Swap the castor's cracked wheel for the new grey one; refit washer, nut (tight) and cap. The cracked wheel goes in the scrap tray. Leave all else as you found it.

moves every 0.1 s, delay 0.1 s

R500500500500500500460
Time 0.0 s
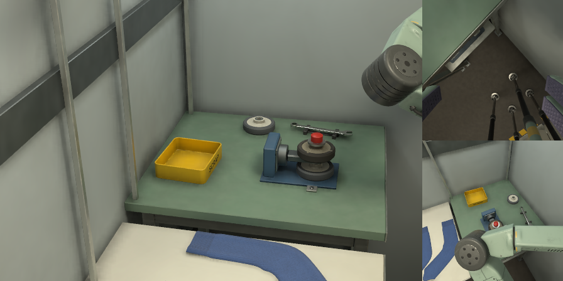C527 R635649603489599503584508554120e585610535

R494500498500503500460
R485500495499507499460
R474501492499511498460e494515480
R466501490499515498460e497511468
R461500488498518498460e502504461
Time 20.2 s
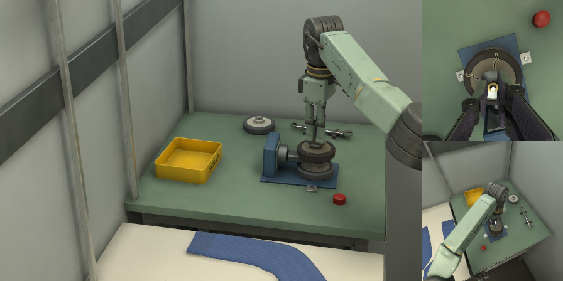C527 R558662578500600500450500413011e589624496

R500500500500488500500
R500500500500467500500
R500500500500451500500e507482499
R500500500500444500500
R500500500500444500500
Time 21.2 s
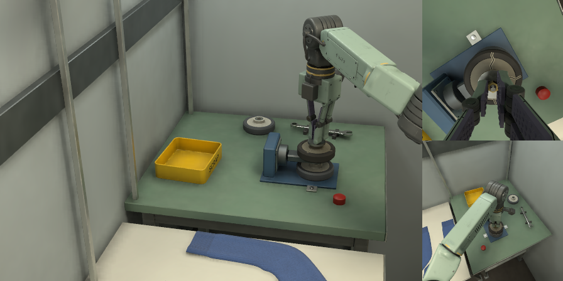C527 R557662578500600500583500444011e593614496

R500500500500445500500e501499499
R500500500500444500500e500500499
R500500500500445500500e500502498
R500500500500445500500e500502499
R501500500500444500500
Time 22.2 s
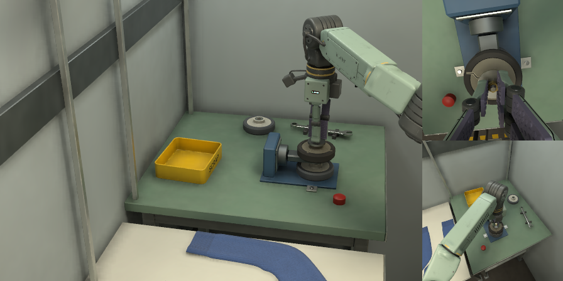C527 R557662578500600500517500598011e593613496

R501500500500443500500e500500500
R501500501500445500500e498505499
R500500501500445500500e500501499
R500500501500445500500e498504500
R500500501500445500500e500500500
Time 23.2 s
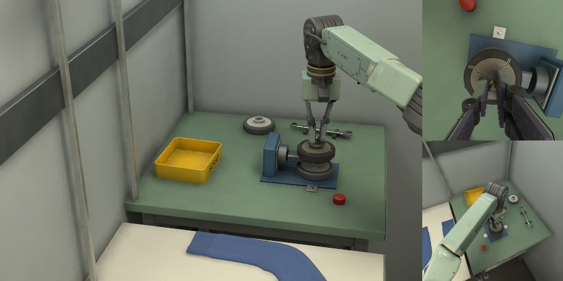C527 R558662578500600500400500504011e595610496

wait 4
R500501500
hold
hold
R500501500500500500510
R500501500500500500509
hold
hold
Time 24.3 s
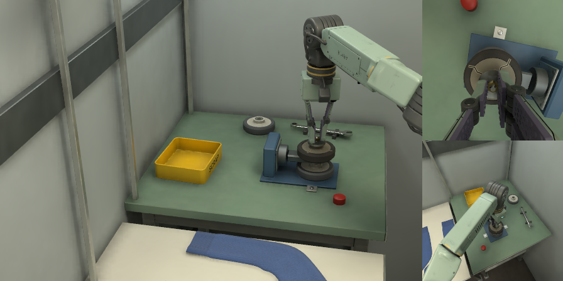C527 R558662578500600500400500504018e595610496

hold
hold
R500500500500512500500e496508499
R500500500500534500500
R500500500500550500500
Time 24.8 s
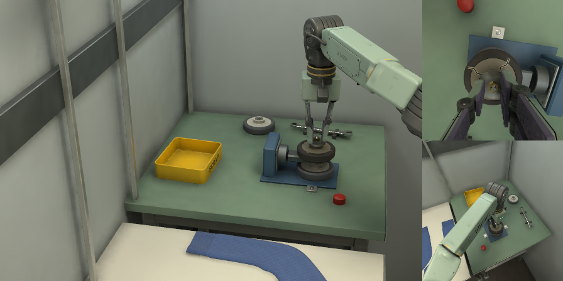C527 R558662578500600500403500526020e593613496

R500500500500555500500
R500500500500556500500
R499500500500557500500
R499501500500557500500e492520501
R500500500500557500500e497508500
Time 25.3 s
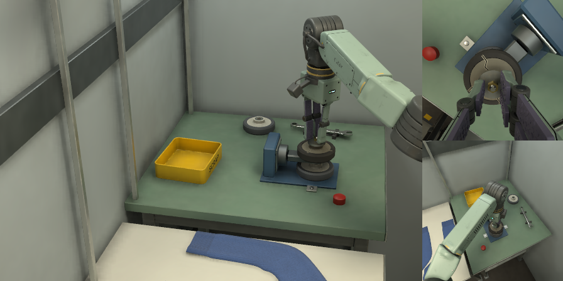C527 R558662578500600500469500595020e589622496

R500501500500557500500e500502499
R500500500500556501500e501498500
R500500500500555500500e501498500
R499500500500556500500
R499500500500557500500e500499500
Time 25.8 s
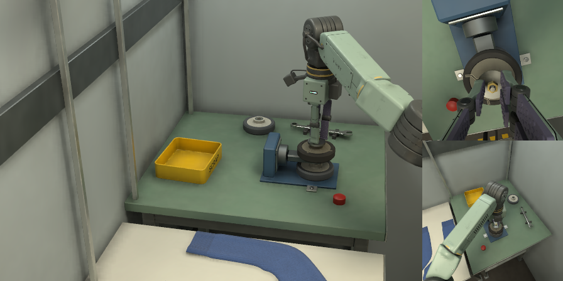C527 R557662578500600500564500577020e589623496

R500500500500556500500e500499500
R500499500500556500500
R500501501500556500500e500500501
R500501501500556500500
R501500500500557500500e502494500
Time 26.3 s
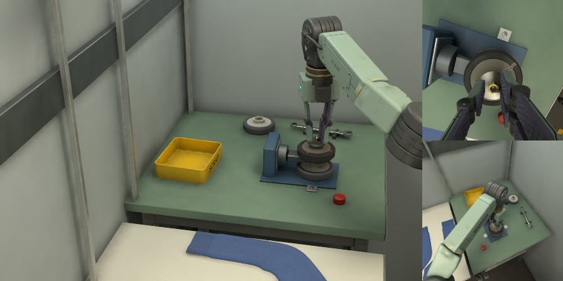C527 R557662578500600500599500488020e589623496

R500500500500556500500e501497500
R500500500500556500500
R500500500500557500500e500500500
R500500500500556500500
R500499500500556500500e501498499
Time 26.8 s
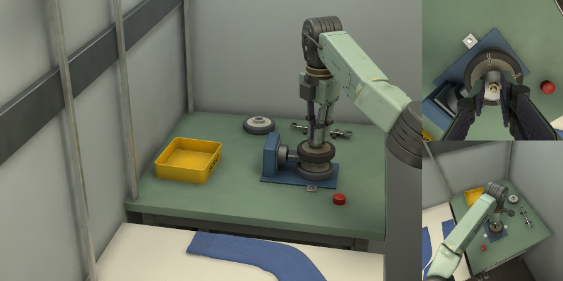C527 R557662578500600500542500409020e589623496

R500501500500556500500e501498500
R500500500500557500500e501499499
R501500500500556500500e501497500
R500500500500544500500
R500500499500524500500
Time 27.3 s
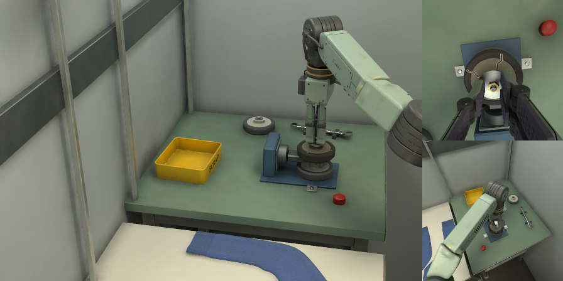C527 R558662578500600500451500413020e589622496

hold
hold
hold
R500500501500500500480
hold
R500500500
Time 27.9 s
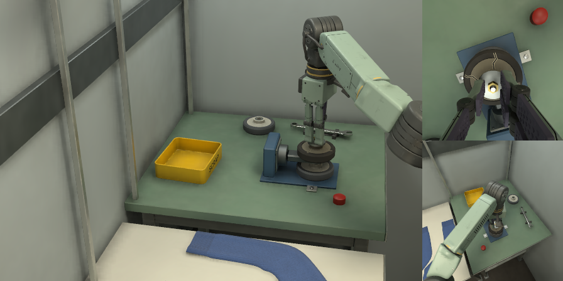C527 R558662578500600500446500416016e589623496

hold
hold
hold
hold
hold
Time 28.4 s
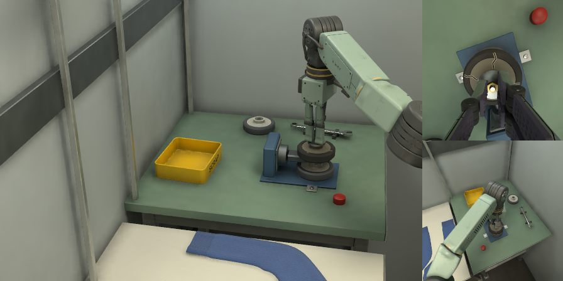C527 R558662578500600500446500416012e589623496

R500500500500487500500e503493499
R500500500500466500500
R500500501500450500500
R500500501500445500500
R500500500499444500500
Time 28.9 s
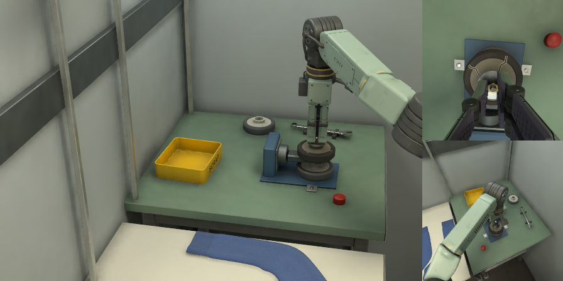C527 R558662578500600500504500400011e591617496

R500500500500444500500e504491501
R500500500500444500500e502495501
R500500500500443500500e501498500
R500500500500444500500e500499500
R500500500500443500500e499501500
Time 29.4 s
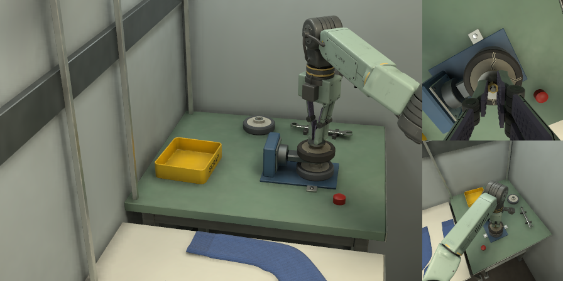C527 R557662578500600500586500450011e593614496

R500500500500443500500e499502500
R500500500500444500500
R500500500500445500500e500501500
R500500500500444500500e500501499
R500500500500443500500e498505499
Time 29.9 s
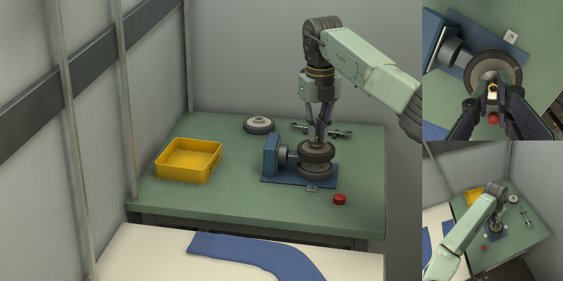C527 R557662578501600500589499546011e593614496

R500500500500443500500
R500500500500444500500e500501499
R501500500500443500500e500500500
R500500501500443500500e498504500
R501500501500444500500e500499500
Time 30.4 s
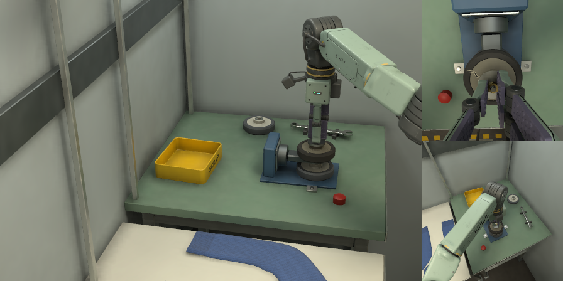C527 R558662578500600500508500600011e593614495

R500500501500443500500e498503501
R500500501500444500500e500500500
R500500501500444500500e501499500
R500500501500444500500e500499501
R500500501500444500500
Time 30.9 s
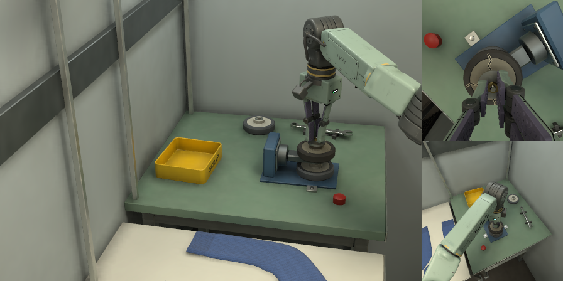C527 R558662578500600500420500560011e593614495

R500499501500443500500e503492501
R500500501500455500500e499501501
R500500501500478500500
R500500501500494500500
hold
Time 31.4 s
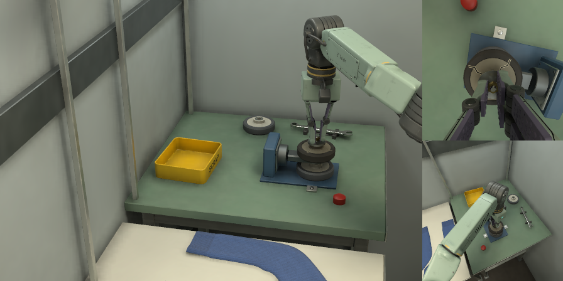C527 R558662578500600500400500504011e593613496

hold
R500500501500500500510
R500500501500500500509
hold
hold
hold
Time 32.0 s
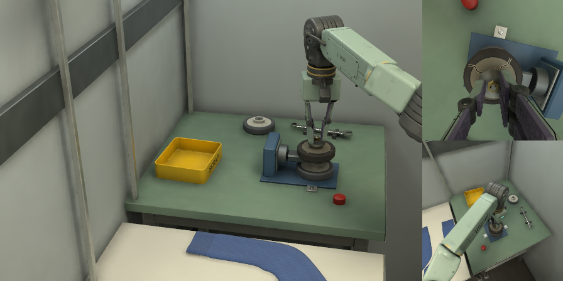C527 R558662578500600500400500503020e593613496

hold
R500500499500512500500
R500500499500534500500
R500500499500550500500
R500500500500555500500e491521500
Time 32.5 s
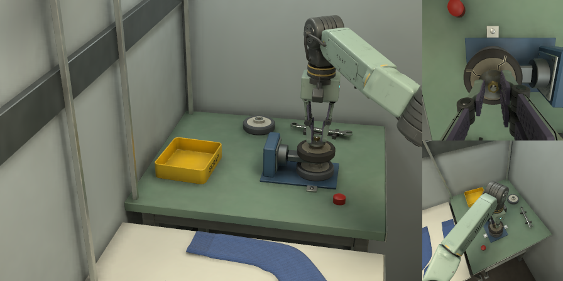C527 R558662578500600500409500542020e592616495

R500500500500557500500
R499501500500557500500
R499500500500558500500e499503500
R500500500500556500500
R500500500500556500500e500500500
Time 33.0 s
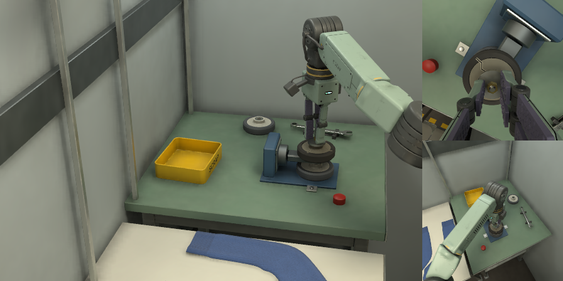C527 R558662578500600501488499599020e589622496

R500501500500556500500e500499501
R499500500500556500500
R500500500500556500500e501496500
R500500500500557500500
R500499500500557501500e500499500
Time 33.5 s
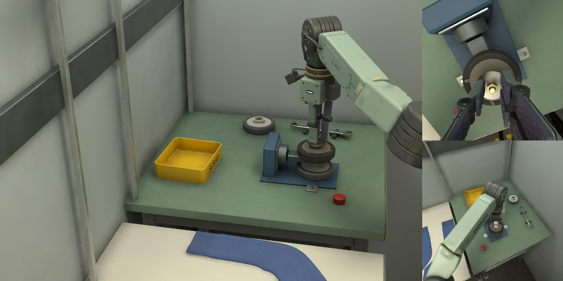C527 R557662578501600500577499564020e589622496

R500501501500556500500e500500501
R500500500500556500500
R500500500500557500500e501499499
R500500500500557500500e501497500
R500500500500556500500e501497500
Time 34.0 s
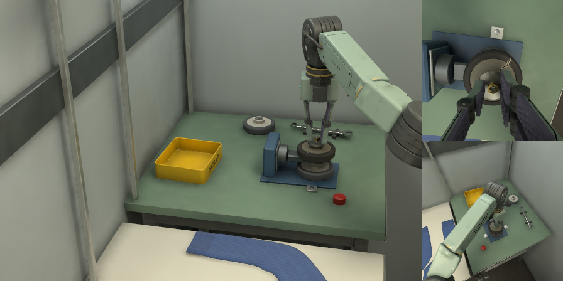C527 R557662578500600500595500469020e589622496

R500500501500557500500e500500500
R500501500500556500500
R500500500500555500500e500499500
R500500500500556500500e501497500
R500499500500556500500
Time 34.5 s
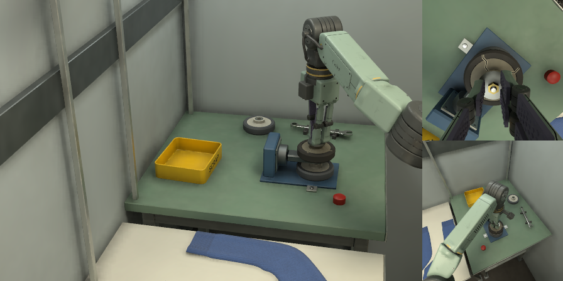C527 R557662578500600500524500403020e589622496

R501501500500556500500e500501500
R500501500500556500500e501499499
R501500500500543500500
R500500500500522500500
hold
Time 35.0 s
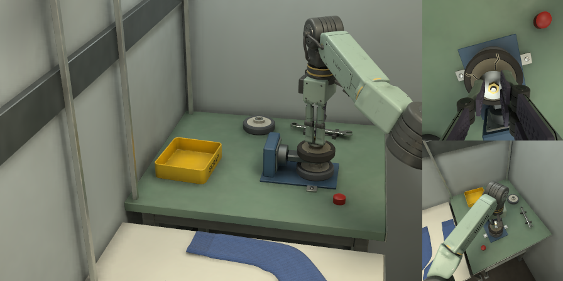C527 R558662578500600500447500415020e589624496

hold
hold
R500499500500500500500
R500499500500500500480
hold
hold
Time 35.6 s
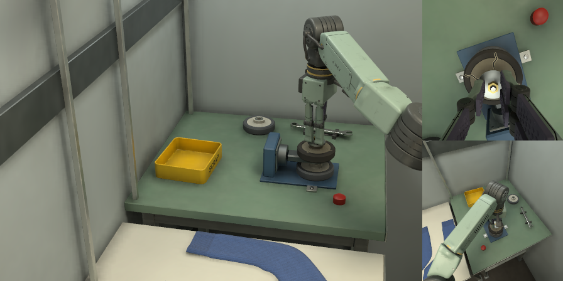C527 R558662578500600500447500415016e589624496

hold
hold
hold
R500500500500496500500
R500500500500478500500
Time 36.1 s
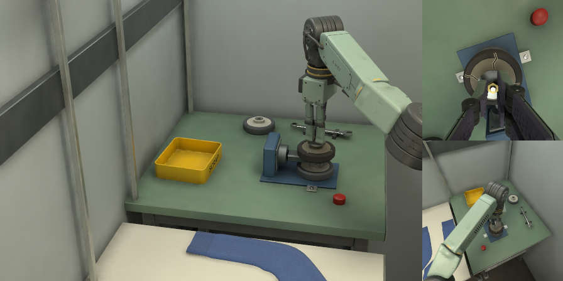C527 R558662578500600500447500415011e589624496

R500500500500457500500
R500500500500446500500
R500500500500444500500
R500500500500444500500
R500500500500444500500
